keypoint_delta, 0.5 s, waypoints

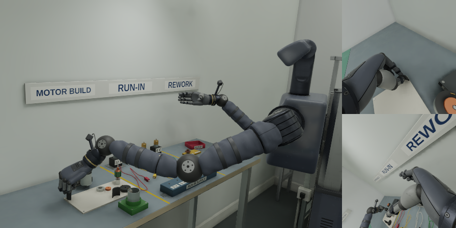R 114 230 1525, -56 1 -83, -83 -9 55, 96, tips 15 -12 123, 21 106 124, 4 106 125, -13 107 122, -28 104 102. L -348 514 963, -22 96 18, 79 7 61, 0, tips 15 -39 124, 17 -53 125, 6 -43 71, -10 -40 63, -21 -39 57. Base. Camera 1374, 1 21 98, 100 -6 0

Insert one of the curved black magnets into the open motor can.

R500500500 L560459492499499499500499498t501491497i501510496m500500495r500499495l500499496 B500500500
